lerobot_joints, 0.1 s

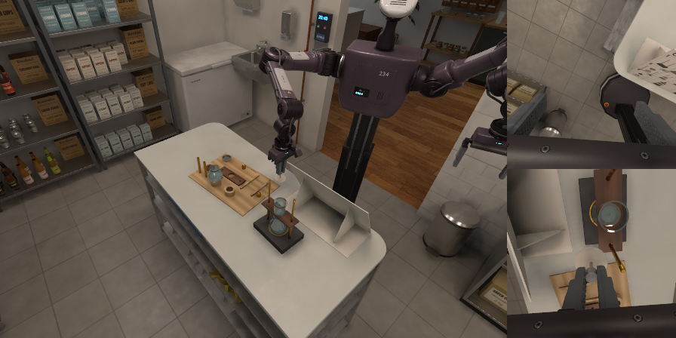R joints 105 36 -117 85 -74 13 70, 546 -222 321, 0 -1 -100, 93 -37 0, 13. L joints -23 139 22 90 -78 44 115, 482 395 534, 0 0 -100, 0 -100 0, 110. Torso joints 919. Base. Camera 1386 108 1087, -67 -37 -65, -48 88 0
{"right_j1.pos": 105.3, "right_j2.pos": 36.1, "right_j3.pos": -116.7, "right_j4.pos": 85.2, "right_j5.pos": -73.6, "right_j6.pos": 13.3, "right_j7.pos": 70.1, "right_grip.pos": 12, "left_j1.pos": -23.1, "left_j2.pos": 139.2, "left_j3.pos": 21.9, "left_j4.pos": 90.4, "left_j5.pos": -78.3, "left_j6.pos": 44.0, "left_j7.pos": 115.1, "left_grip.pos": 100, "t1.pos": 919.4, "forward.pos": 0.0, "left.pos": 0.0, "turn_left.pos": 0.0}

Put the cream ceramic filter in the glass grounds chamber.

{"right_j1.pos": 102.2, "right_j2.pos": 27.3, "right_j3.pos": -117.4, "right_j4.pos": 73.0, "right_j5.pos": -72.0, "right_j6.pos": 16.0, "right_j7.pos": 67.7, "right_grip.pos": 6, "left_j1.pos": -23.1, "left_j2.pos": 139.2, "left_j3.pos": 21.9, "left_j4.pos": 90.4, "left_j5.pos": -78.3, "left_j6.pos": 44.0, "left_j7.pos": 115.1, "left_grip.pos": 100, "t1.pos": 919.8, "forward.pos": 0.0, "left.pos": 0.0, "turn_left.pos": 0.0}
